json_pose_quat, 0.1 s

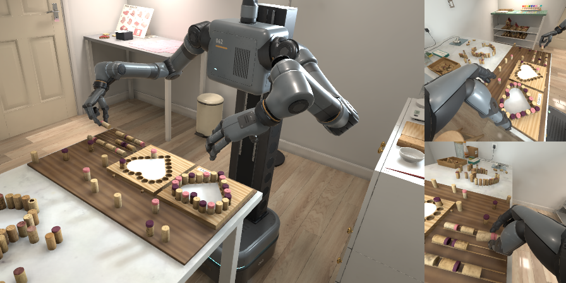R 502 -358 95, -4 42 -91, 100 0 -5, 6, tips 16 30 123, 25 61 125, 6 44 68, -13 41 60. L 512 328 282, -36 -36 -86, -82 57 10, 96, tips 17 13 122, 29 -106 123, 6 -107 125, -18 -107 121. Base. Camera 1107 772 675, -67 -58 -47, -68 73 6
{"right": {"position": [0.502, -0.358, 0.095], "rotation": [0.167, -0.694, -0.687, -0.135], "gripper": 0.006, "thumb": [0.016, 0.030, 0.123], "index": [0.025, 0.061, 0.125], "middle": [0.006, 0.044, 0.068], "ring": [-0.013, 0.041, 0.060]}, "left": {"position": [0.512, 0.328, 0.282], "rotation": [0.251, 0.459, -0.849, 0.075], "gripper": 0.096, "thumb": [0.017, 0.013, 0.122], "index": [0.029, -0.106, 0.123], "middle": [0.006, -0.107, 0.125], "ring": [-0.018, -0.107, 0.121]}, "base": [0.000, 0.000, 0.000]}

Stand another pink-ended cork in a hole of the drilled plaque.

{"right": {"position": [0.512, -0.315, 0.129], "rotation": [0.085, -0.681, -0.720, -0.099], "gripper": 0.000, "thumb": [0.018, 0.040, 0.120], "index": [0.024, 0.051, 0.122], "middle": [0.006, 0.044, 0.066], "ring": [-0.013, 0.041, 0.058]}}
